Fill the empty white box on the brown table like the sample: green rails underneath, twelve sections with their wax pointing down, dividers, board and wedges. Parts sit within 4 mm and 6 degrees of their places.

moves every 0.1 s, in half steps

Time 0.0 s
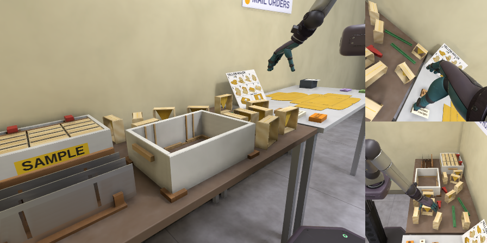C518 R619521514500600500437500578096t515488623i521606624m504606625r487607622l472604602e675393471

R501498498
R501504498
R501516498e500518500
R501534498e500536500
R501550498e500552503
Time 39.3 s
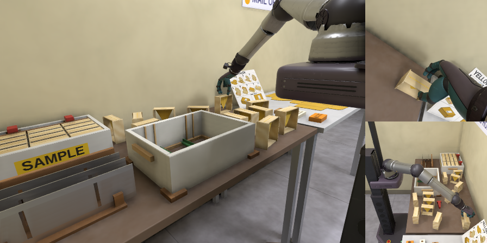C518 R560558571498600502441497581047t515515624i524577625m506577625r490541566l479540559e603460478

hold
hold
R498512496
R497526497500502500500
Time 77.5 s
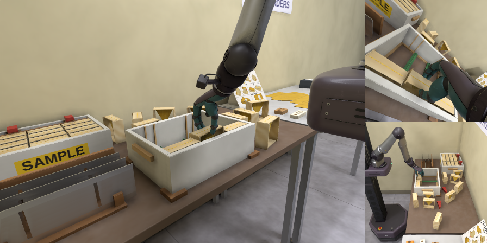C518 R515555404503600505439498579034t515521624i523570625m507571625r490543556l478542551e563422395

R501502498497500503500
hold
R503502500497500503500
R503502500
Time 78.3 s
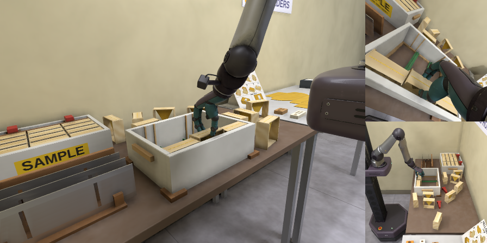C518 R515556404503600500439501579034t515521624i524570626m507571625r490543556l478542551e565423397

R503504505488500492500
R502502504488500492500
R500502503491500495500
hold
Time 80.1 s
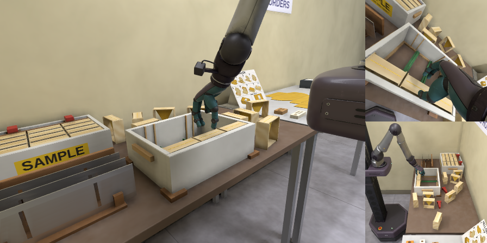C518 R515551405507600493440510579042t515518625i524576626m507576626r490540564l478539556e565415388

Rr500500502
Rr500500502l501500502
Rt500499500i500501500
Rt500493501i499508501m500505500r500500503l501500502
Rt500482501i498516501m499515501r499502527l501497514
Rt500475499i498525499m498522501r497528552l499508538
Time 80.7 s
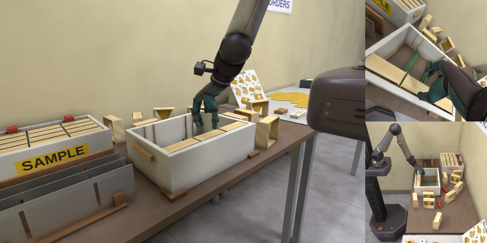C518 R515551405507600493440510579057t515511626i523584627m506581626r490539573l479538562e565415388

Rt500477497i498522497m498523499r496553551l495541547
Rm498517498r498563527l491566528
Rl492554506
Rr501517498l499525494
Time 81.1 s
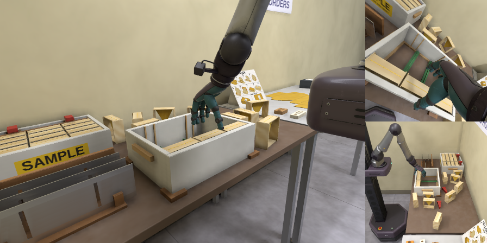C518 R515551405507600493439510579096t515489623i521606624m504606625r487601623l471596607e565415388

Rt500499500m500501500r501506498l501509496
hold
Rl500502499
R500498497t500507501i500495501m500496500r500496500l500499501
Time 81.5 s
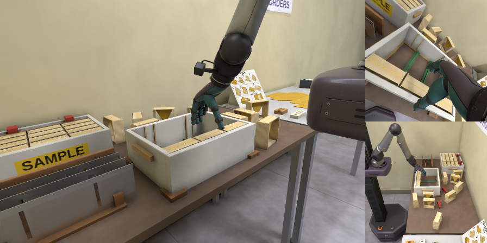C518 R515551405507600493439510579096t515487623i521606624m504607625r488607621l472604602e565415388

R483496486t500517501i500483501m500488500r500487500l500492504
R459492468502498501500t500516501i500484501m500488500r500487500l500492504e470500482
R428492443502496501500t500514500i500487500m500488500r500488500l500493503e448504474
R401492422503494503500t500513500i500487500m500488500r500487500l500493503e430508468
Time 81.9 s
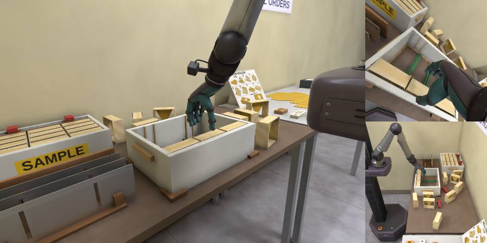C518 R509550400506600493439509579071t515505624i521589625m504594625r488593621l472596606e561415386

R384494408503492503500t500514500i500487500m500488500r500487500l500483503e418516464
R375496403505492504500t500514500i500488500m500488500r500488500l500482502
R374498402503492505500t500511500i500488500m500488500r500488500
R372498400503490505500t500509500i500488500m500488500r500488500l500490500
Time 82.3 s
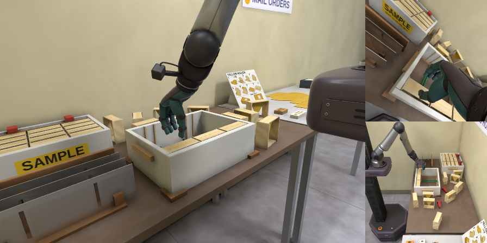C518 R488550385505600496435506576039t515521624i521573625m504578625r488577621l472577609e546419379

R372498400503490505500t500508500i500489500m500488500r500488500l500488500
R374498402503490505500t500508500i500495500m500488500r500490500
R375498400503492505500t500502500i500497500m500495500r500495500e424548463
R375498400503492505500t500503500m500496500r500497500l501498500
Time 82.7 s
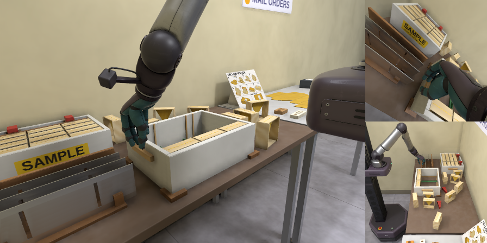C518 R465550368502600498431503572019t515530624i521563625m504564625r488564621l472565609e533425372

R374502402503494505500t500502499i500497499m500500499
R374506402503494505500t500501500i500499500m500498500
R380516407t500502500i500499500m500499500
R389526412t501506499i500497500m500498500
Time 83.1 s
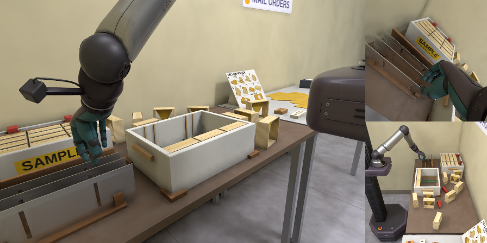C518 R443551352500600500428500570016t515531624i521561625m504563625r488563621l473565609e520436364

R416538433t500501500i500501500m500499500
R446544456t500499500
R473534479
R491518492
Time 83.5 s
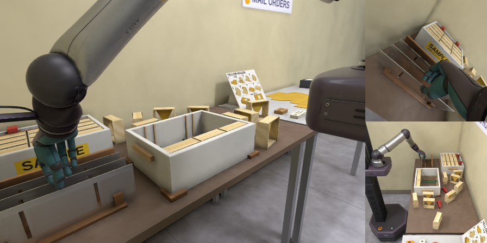C518 R431558342500600500428500570015t515532624i521562625m504562625r488563621l473565609e511448358

hold
hold
hold
R502522501t500504500i500495500m500495500r500495500l500495500
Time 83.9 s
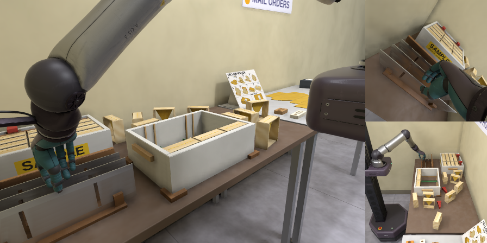C518 R430559342500600500428500570015t515532624i521562625m504562625r488563621l473565609e511448358

R502540501
R502538501i500495500m500495500r500495500l500495500
R503520500500500500500t500503500i500495500m500495500r500495500l500494500
Rt500503500i500495500m500495500r500495500l500495500
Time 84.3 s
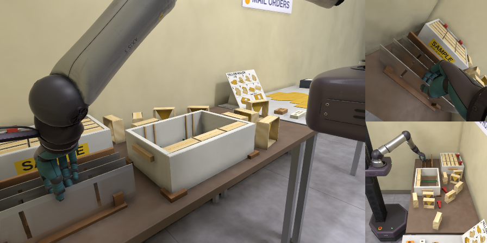C518 R430564342500600500428500570005t515536624i521557626m504556625r488557622l472558610e509452357

Rt500503500i500495500m500495500r500495500l500495500
Rt500503501i500495500m500496500r500496500
Rt500504501i500499500
Rt500505498i499496498m500499499r500495500l500495500
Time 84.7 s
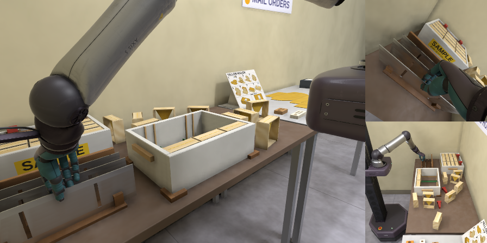C518 R430564342500600500428500570000t515538625i521553627m504551626r488551622l472553610e509452357

R503498500t501512494i499492496m500498498
Rt502519491i499491495m500496497
Rt502518492
Rt502519493i499490496m501496499r500497499
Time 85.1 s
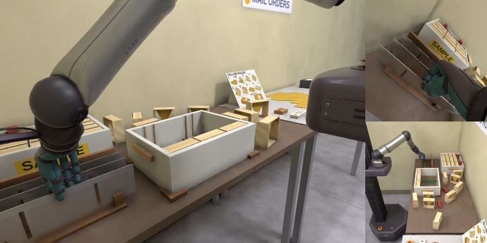C518 R430565342500600500428500570000t515539624i521552625m504550624r487548622l472549610e509453357

Rm501496499
Rr501496498
hold
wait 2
R503494500
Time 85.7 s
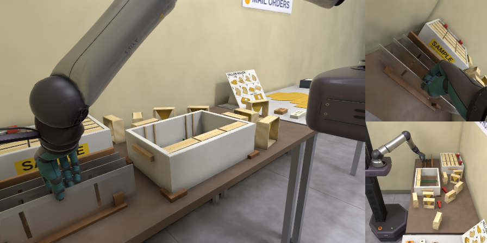C518 R430565342500600500428500569000t515539624i520552626m504550625r488548622l472549610e509452357

hold
hold
hold
R503466500
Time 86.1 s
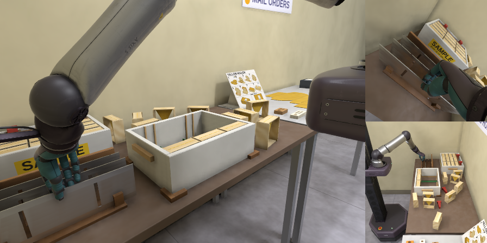C518 R430564342500600500428500569000t515539624i520552626m504550625r488548622l472549610e509452357

R503432500
R503388500
R507362501
R517348514
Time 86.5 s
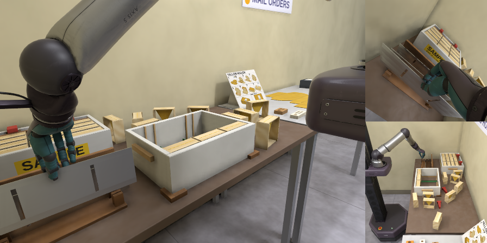C518 R430549343499600500428500570000t516540624i520552626m504550625r488547621l472549610e514442359

R534352532t501518493i500488495r500498499
R561382564498498499500
R587418589497498497500
R606456610494494495500
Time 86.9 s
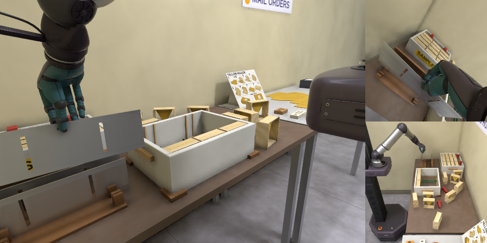C518 R438528351500600499428500569000t516539624i522552626m504550625r487547621l472549610e528426366

R615480618491492495500
R617494622488490492500
R618498620488490492500
R618498620487490494500
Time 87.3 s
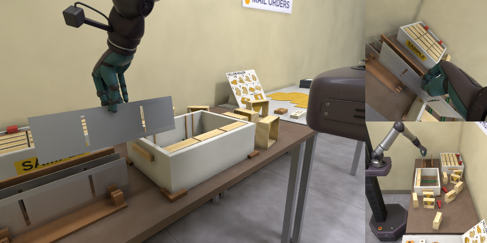C518 R458526372504600494424507565000t516539624i522552626m504550625r487547621l472549610e546417377

R617498622487490494500
R617496622487490494500
R617498622487490494500
R617498622487490494500
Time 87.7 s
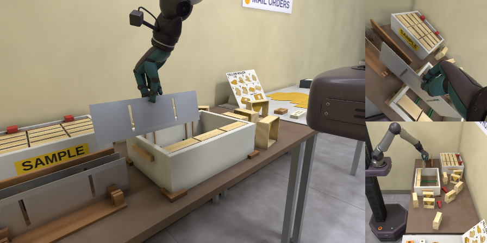C518 R478526392508599486421514559000t516539624i522552626m504550625r487547621l472549610e567414387

R617500622490490494500
R614506616493492496500t499518493e621536559
R604512606e604536545
R577528577498498499500e566532533
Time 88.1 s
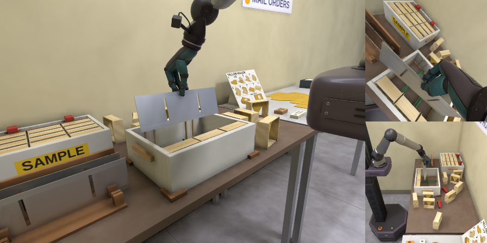C518 R498527412511598482419519555000t516539624i522552626m504550625r487547621l472549610e588420398

R547538546e530530526
R523532520e507520517
Re499510507
hold
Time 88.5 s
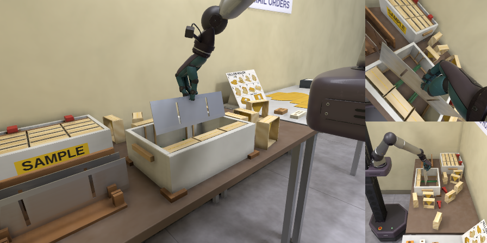C518 R504532418511598481419520554000t516539624i522552626m504550625r487547621l472549610e592424401

hold
R501498498
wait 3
R500500497
hold
hold
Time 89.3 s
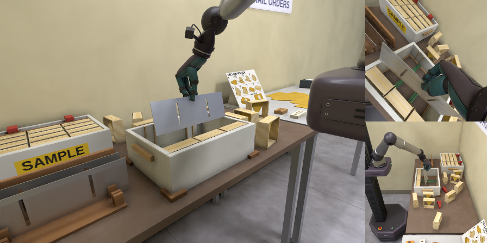C518 R503533418511598482419520555000t516539624i522552626m504550625r487547621l472549610e591423401

hold
hold
R499518502500496494500
R497540503499494489500
R497566503e455532525
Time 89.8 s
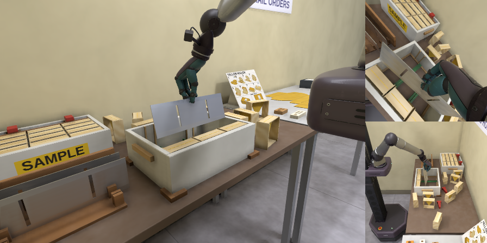C518 R503535419514597481418522553000t516539624i522552626m504550625r487547621l472549610e589426403

R500578500
R505572494503502497500
R509558489503506497500
R512546486503510497500
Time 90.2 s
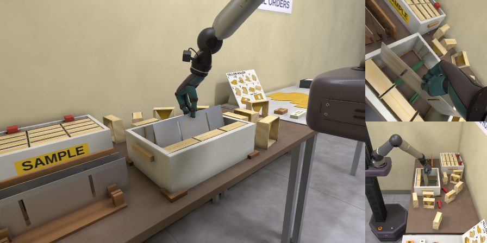C518 R504548418517597482419525554000t516539624i522552626m504550625r487547621l472549610e581429405

R513542485501510498500
R513536485503510500500
R514532483504510498500
R513528482503510497500
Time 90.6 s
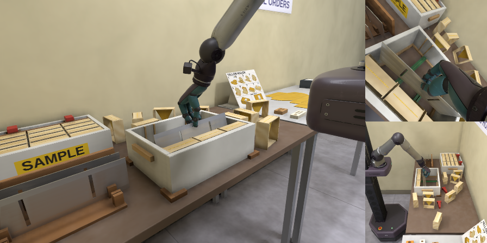C518 R506555416517597482423525559000t516539624i522552626m504550625r487547621l472549610e573428403

R513526482503510497500e449492480
R510522488501508498500e459496486
R508516491501506498500
R507510495
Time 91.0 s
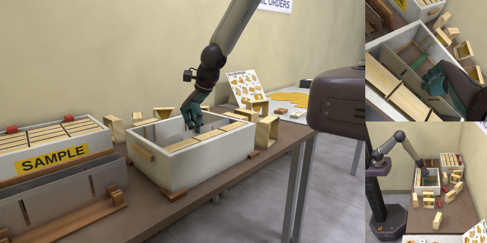C518 R507559414518597482426525563000t516539624i522552626m504550625r487547622l472549610e566427400

hold
Ri498487495m500497499
hold
hold
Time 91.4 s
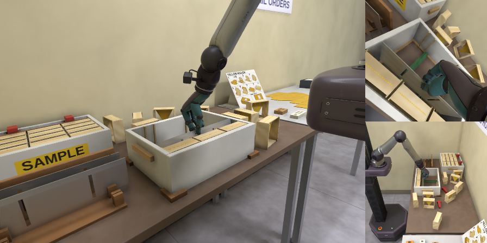C518 R507560413518597482427525563000t516539624i521552626m504550625r487547621l472549610e565427400

R500500500
hold
R500504500
R500506500
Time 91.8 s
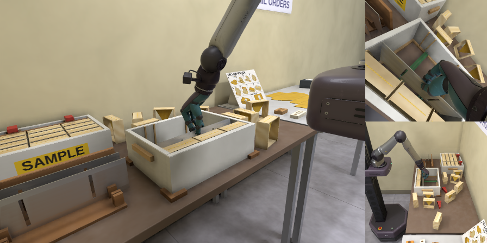C518 R507560414518597482427525563000t515539624i521552626m504550625r487547621l472549610e565428401

hold
hold
hold
R505498497t499514495i499490496m500498499r501498499
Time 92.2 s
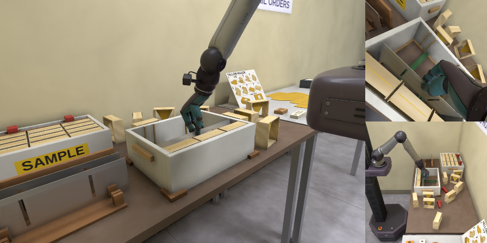C518 R507561414518597482427525563000t515539624i521552626m504550625r487547622l472549610e565428401

Rt500505499i500497499m500499500r500499500
R507498498495500496500t500499500i500501500m500501500r500501500l500501500
R506498500492500493500t500497500i500503500m500503500r500504500l500504500e500502500
R507498501489500491500t500495500i500508501m500506500r499505500l499505500e512510510
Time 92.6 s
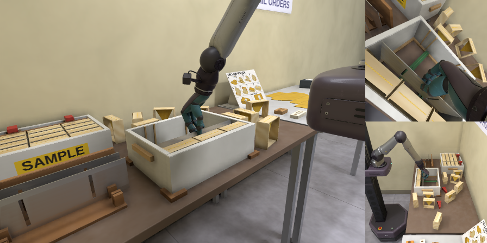C518 R508561413520596479428529563001t516537624i521555626m504552625r487549622l472551609e565428401

R506496500488500490500t500488499i500514499m500512499r500516500l499518501
R508494497t500492500i500510499m500511500r500515501l500514500
R508494494493500496500t500496500i500505499r501510500
R507490492i500500499r501504500l501503499
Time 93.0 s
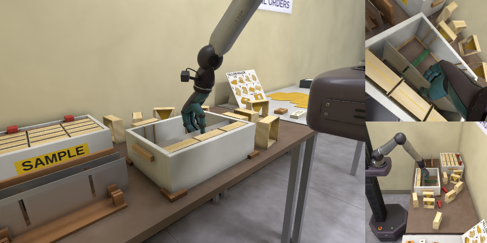C518 R509560413524594474429535561021t515528624i521566626m504564625r487564622l472566610e569430404

R508488491i500498500
R509484489
R512484486
R516486482
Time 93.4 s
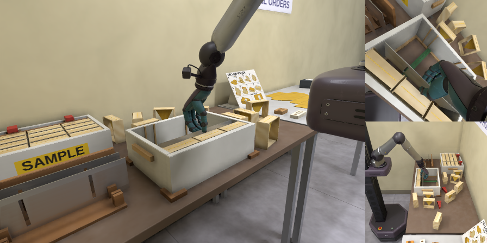C518 R510558411524593474429535561020t516529624i521564626m504564625r488565622l472567609e571428403

R518488479
R520492477
R518496476e490480481
R513498482e487484484
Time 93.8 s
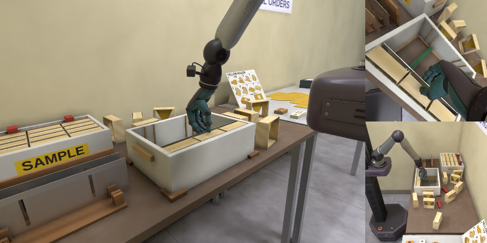C518 R513557407524594474429535561020t515529624i521564626m504564625r488565622l472567609e571425400

R509498487e491490489
Re497496495
hold
R498498506
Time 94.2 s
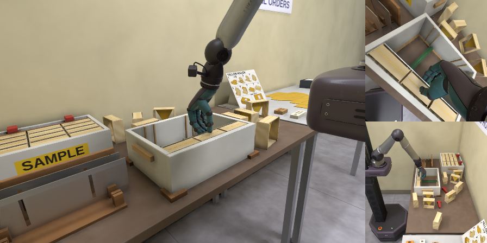C518 R514557406524593474429535561020t515529624i521564626m504564625r488565622l472567609e569424398

R492498512
R492498512
hold
hold
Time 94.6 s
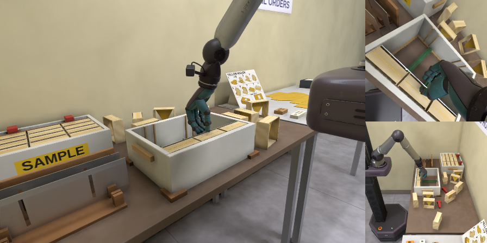C518 R512557408524593474429535561020t515529624i521564626m504564625r488565622l472567609e570425400

hold
R501484498
R501470498
R501458498
R503456500
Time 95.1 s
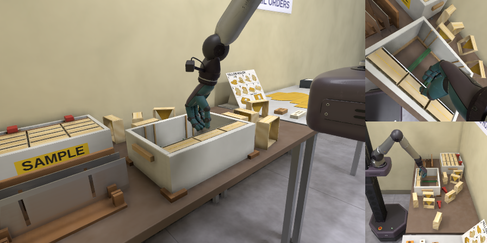C518 R512553408524593474429535561020t515529624i521564626m504564625r488565622l472567609e573423399

R503468500
hold
hold
hold
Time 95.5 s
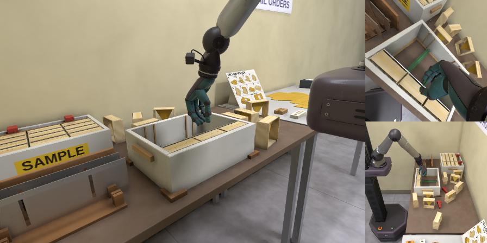C518 R512549408524593474429535561020t515529624i521564626m504564625r488565622l472567609e576422398

hold
Rt499499500i500502500m500501500
Rt499490502i501512502m500507501r500495497l501499500
Rt499476502i502527502m501521502r501481484l504488494
Rt500466499i502532500m501528502r502474465l506476480
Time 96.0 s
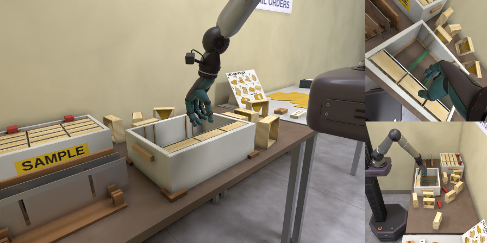C518 R513549408524593474429535561052t514513627i522584628m504578627r488551611l475559606e576422398

Rt501469497i502528497m502529500r502481456l506474462
Ri501516497m502523498r501495466l501485461
Rr500503483l501498474
Rr500501494l501501488
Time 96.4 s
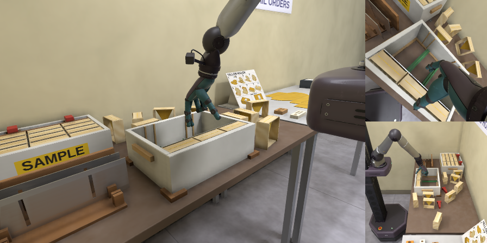C518 R513549408524593474429535561096t515488623i524605624m507605626r490541570l478539563e576422398

Rm500502499r500500495l501501495
Ri500501500r500500498l501500498
R501498514503504500500t500511501i500485501m500488500r500500497
R502498541506514502500r500500499
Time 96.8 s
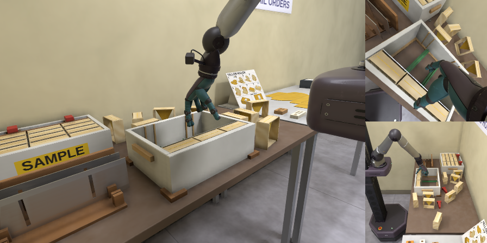C518 R512549410524594474430535562089t516494624i524596626m507600626r490540567l479539560e576422398

R504498575510526503500t500514501i500487500m500488500
R506498606515540505500t499512500i500490500m500489500
R507498630519550503500t500512500i500488500m500488500
R508498641523556504500t500512500m500488500
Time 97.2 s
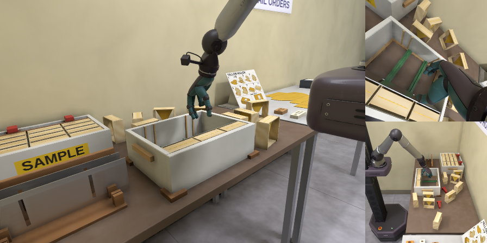C518 R513549428516596477446528580058t515509625i524581626m507585626r490540567l479539560e574422398

R508498644524560505500t500504500i500495500m500495500e443510493
R508498644524562505500t500503500i500498500m500495500e437518496
R508496644524564505500t500502500
R508496644524564505500t500503499i500497499m500497499r500500499l500500499
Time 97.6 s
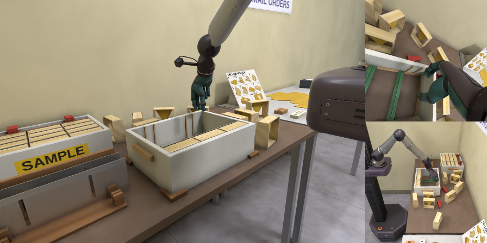C518 R514549454507599486479515597049t515514625i524578625m506578626r490540567l479539560e565425398

R507498646526564507500t500502500i500499500m500499500
R507498648526562507500i500501500
R505502650523554504500
R507506651519544503500i500501500l500500501
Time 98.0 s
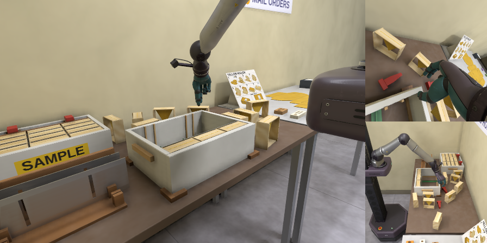C518 R514549480501600499513501599047t515516625i524578625m506578626r490540566l479539559e558435403

R507514646513530500500
R506522637507518501500
R506532613
R506540579
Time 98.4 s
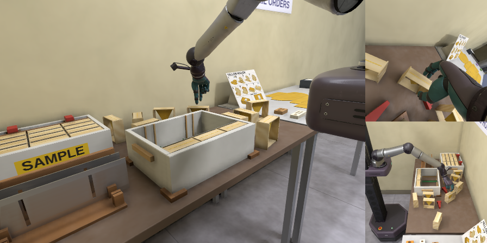C518 R515553502501600502523498597047t515516625i524578625m506578626r490540566l479539560e557453412

R505536544
R503522518
hold
hold
